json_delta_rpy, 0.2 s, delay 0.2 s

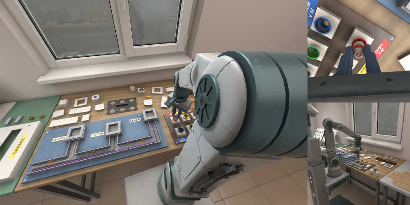R 333 -113 74, -1 0 -100, 85 52 -1, 19. Base. Camera 1 124 550, 68 -22 -70, -31 -95 0

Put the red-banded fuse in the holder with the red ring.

{"arm": {"position": {"x": -0.4, "y": 0.3, "z": -8.9}, "grip": 0.00}}
